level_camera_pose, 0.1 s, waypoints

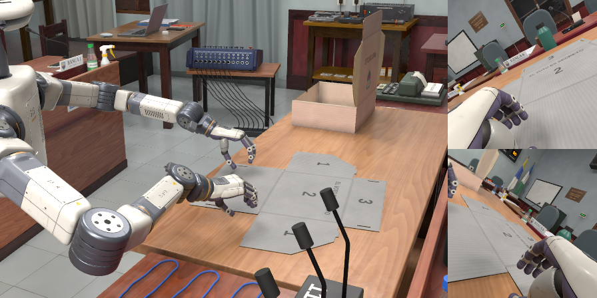R 32 648 1303, 37 87 34, 79 -48 38, 37, tips 14 21 124, 21 73 125, 4 72 125, -12 73 122, -27 75 109. L 51 652 1622, 36 92 -18, -92 38 9, 40, tips 15 -17 125, 21 -73 125, 4 -72 125, -12 -73 122, -27 -75 109. Camera 695, 0 35 94, 100 1 0
R508662576537587534579452538037t500500500i500500500m500500500r500500500l500500500 L513663656536592482408538509040t500500500i500500500m500500500r500500500l500500500

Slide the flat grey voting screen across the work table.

R505662578536587535578452539036t501500500l500499500 L516663660534592480408537514037t500497500r500499500
